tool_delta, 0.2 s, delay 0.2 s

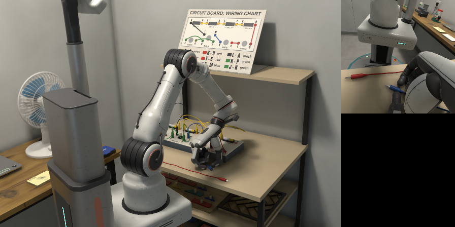R 129 772 1419, 11 93 -34, -95 0 -31, 7, tips 25 46 154, 25 87 156, 9 61 105, -14 57 94, -30 56 85. Camera 1519, -2 34 94, 100 5 0

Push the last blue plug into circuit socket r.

R499501503500500500493t499504500i500493501m500500501r500500500l500500500
